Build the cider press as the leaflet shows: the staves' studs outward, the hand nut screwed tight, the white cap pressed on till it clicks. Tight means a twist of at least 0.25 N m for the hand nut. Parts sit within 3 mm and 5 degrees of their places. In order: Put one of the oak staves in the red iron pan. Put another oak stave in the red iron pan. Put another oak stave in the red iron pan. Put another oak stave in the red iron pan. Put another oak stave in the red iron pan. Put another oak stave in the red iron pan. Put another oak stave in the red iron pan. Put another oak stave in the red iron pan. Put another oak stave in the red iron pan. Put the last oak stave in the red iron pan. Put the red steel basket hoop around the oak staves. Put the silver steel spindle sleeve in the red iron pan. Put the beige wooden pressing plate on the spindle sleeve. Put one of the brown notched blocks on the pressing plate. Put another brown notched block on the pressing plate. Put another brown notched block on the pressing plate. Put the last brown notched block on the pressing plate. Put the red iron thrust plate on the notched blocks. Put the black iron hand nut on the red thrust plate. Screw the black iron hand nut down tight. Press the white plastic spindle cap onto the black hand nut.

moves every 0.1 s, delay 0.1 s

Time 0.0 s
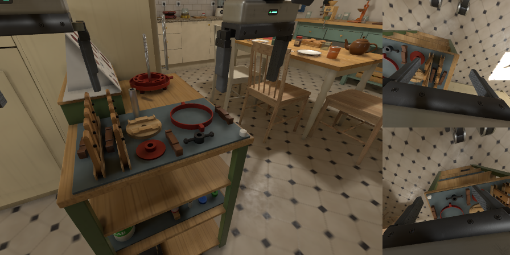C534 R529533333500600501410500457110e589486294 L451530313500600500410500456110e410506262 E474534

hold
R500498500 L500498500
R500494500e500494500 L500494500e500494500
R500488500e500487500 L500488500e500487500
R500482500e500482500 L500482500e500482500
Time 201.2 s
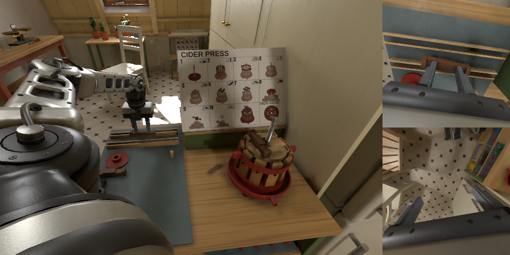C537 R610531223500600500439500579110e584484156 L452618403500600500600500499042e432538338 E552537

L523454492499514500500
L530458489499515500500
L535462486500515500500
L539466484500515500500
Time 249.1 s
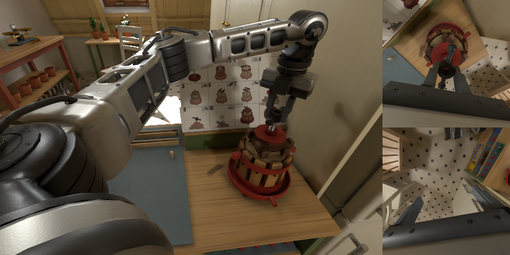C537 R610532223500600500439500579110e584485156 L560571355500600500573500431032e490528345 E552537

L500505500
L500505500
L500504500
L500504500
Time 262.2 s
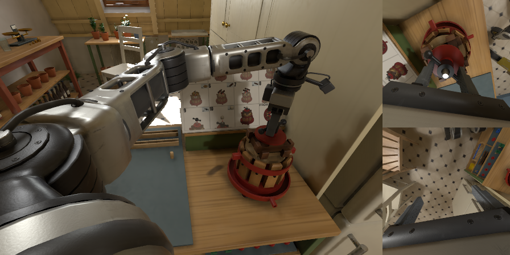C537 R610532223500600500439500579110e584485156 L560580355500600500448500414052e490534346 E552537

L501500499500513500500
L501500498500510500500
L501500498499507500500
L501500498499507500500
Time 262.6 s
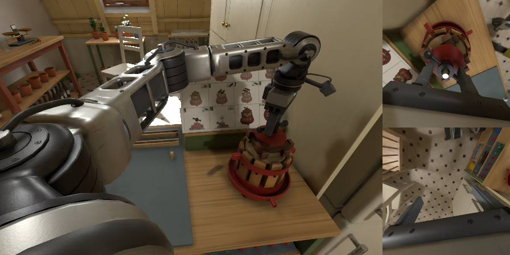C537 R610532223500600500439500579110e584485156 L560580355499600501437500422052e490534346 E552537

L500500500500499500500
hold
hold
hold
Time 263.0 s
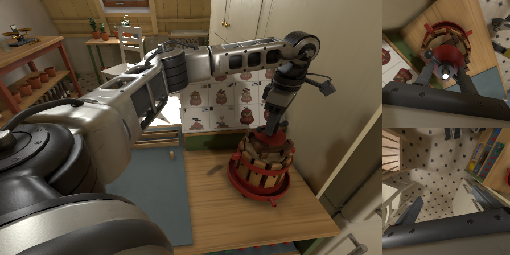C537 R610532223500600500439500579110e584485156 L560580355500600500437500422052e489534346 E552537

hold
L500500500500501500506
hold
hold
hold
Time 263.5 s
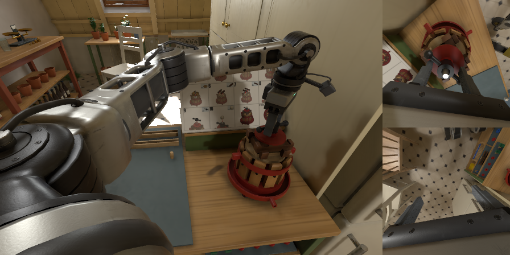C537 R610532223500600500439500579110e584485156 L560580355500600500437500423058e489534346 E552537

L500497500
L500485500
L498472499
L490466495499503498500
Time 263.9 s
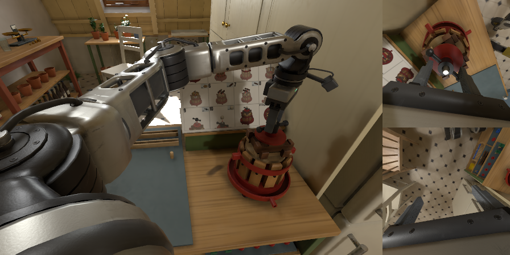C537 R610532223500600500439500579110e584485156 L560576355500600500437500423058e490533346 E552537

L479468490497505497500
L466482486496506496500
L457497482496507496480
L453509480496507496500
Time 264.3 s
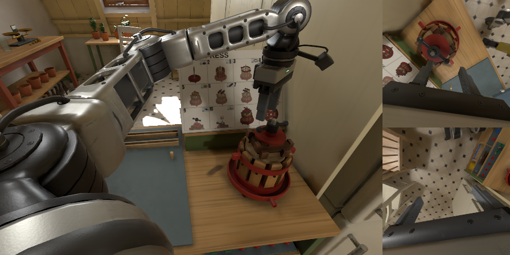C537 R610532223500600500439500579110e584485156 L549565350505600496431501428058e480530348 E552537

L453515479495508496500
L454519479495508497500
L455521480495507497500
L455522480495507497500
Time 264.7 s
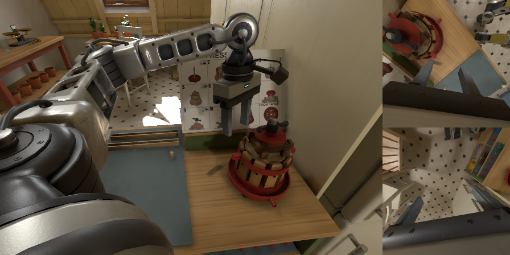C537 R610532223500600500439500579110e584485156 L528572341510599490423501437055e455534347 E552537

L455522480495508497500
L455521480494508497500
L455521481494507497500
L455521481495507497500
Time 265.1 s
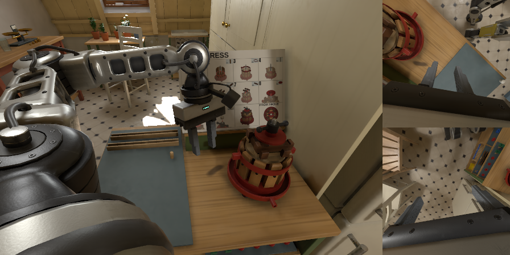C537 R610532223500600500439500579110e584485156 L508581333513597481416501446038e432535338 E552537

L455521480495507498500e459492465
L455521480494507498500
L456520481494508497500
L455520481495508498500
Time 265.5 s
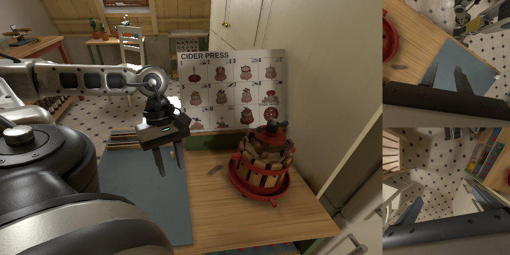C537 R610532223500600500439500579110e584485156 L488591324515595471411501455038e412530322 E552537

L454521480495507498500
L454521480494507498500e482490462
L455520481494508498500e486492466
L455520481495508499500e490490470
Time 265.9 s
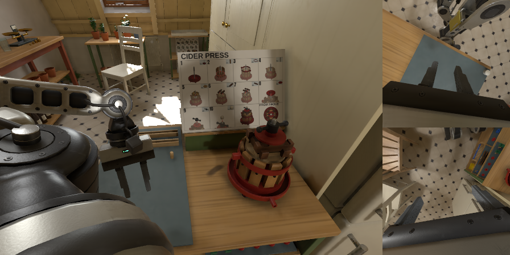C537 R610532223500600500439500579110e584485156 L467600315515591462406501465038e402525304 E552537

L454521481495508499500e493490474
L454520481495508499500e495493477
L454520481494508499500e496496481
L456520481494507499500
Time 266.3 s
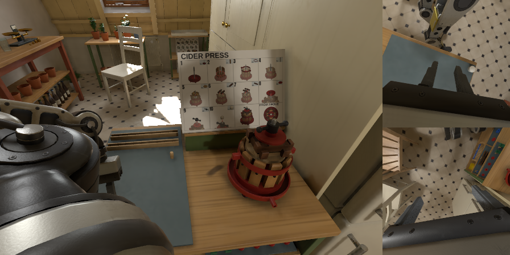C537 R610532223500600500439500579110e584485156 L447609307512587453403501477038e398521292 E552537

L458519482495507499500
L463518484496507500500
L470518488496505500500
L480519492497503500500e499509504
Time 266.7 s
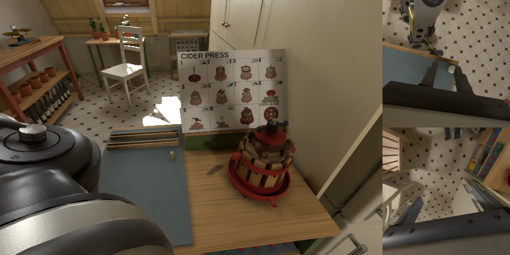C537 R610532223500600500439500579110e584485156 L429618299508583445401501487038e397520288 E552537

L488518496499502500500
L495510498
L499503500500501501500
L500500500
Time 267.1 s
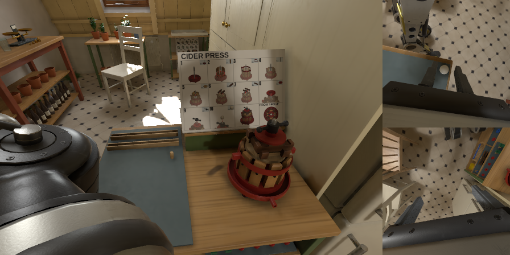C537 R610532223500600500439500579110e584485156 L425624297507582443401501489038e397523289 E552537

hold
hold
L500501500
L500507502500499500500
L501514503
